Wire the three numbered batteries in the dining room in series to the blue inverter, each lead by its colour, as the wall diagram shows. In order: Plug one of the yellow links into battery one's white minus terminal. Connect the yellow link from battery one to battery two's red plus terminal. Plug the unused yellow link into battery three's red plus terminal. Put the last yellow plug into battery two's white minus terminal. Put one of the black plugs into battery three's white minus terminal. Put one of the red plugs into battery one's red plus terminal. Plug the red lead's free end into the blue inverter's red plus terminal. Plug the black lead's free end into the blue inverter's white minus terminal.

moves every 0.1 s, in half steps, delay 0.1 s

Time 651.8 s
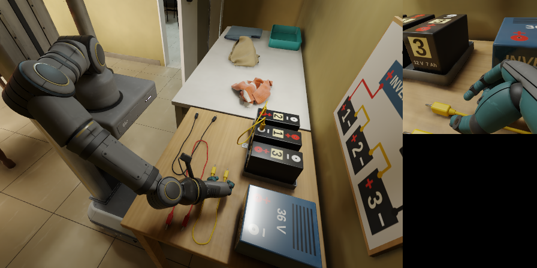C545 R518627330524567570594500467014t512520604i513557605m506536562e425549328

R516524538t500504500i500496500
R509518525t500505500i500495500
R506512514t500504500i500495500
Rt500504500i500495500
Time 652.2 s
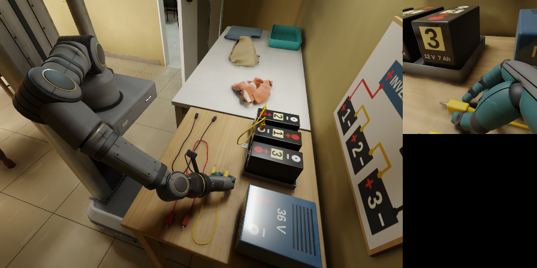C545 R521631336523567571595501468007t512524605i513552605m506536562e427552328

Rt500505500i500495500
Rt500503500
Rt501504499i501496499
Rt501508497i502491496m500500498
Rt501510497i502490496m500500497
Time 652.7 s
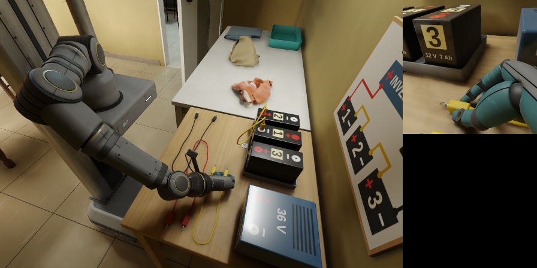C545 R521632337523567571595501468003t513527605i513549606m506536562e427553328

Rt500506498i501495498
R500486500496498498500t501509497i501492497m500500497
R500462500491498495500t501512496i501490496m500500497
R501430503478496491500t501512496i502488496
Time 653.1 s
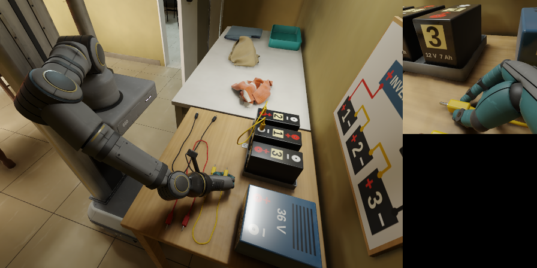C545 R521632337523567571595500468003t513527604i514548605m506536559e427552328

R505400507465494484500m500500497
R510384512452492479500
R516384517443492474500
R521392520438490472500m500500498
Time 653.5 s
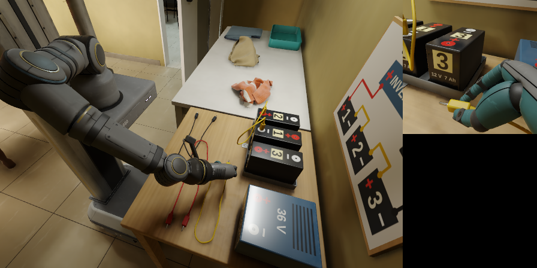C545 R522618337527576559595489472002t513528604i514548605m506536556e422542329

R524402524435490470500
R525408525435488470500t502514495i502485494m500501498
R525412525434488472500t502517494i502483492
R528418524433488473500t502512496i501488495m500501499
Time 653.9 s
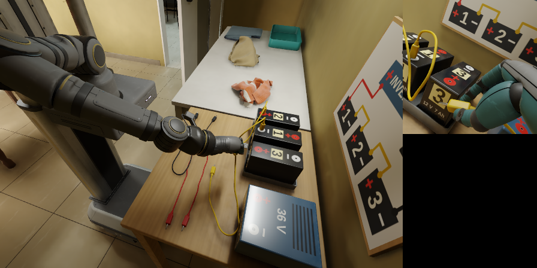C545 R526600340539588528592463488002t513528604i515548606m506537554e414534331

R528422524433488478500m500501499
R531430528432486482500
R534438529431484488500
R538450531431482497500
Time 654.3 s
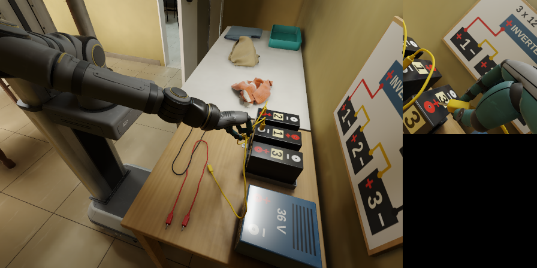C545 R531588343548588497587452511003t513528604i515548605m506538553e415527334

R539462532431482506500e563414570
R540478531431482515500
R540492531432484521500
R540510523436486523500
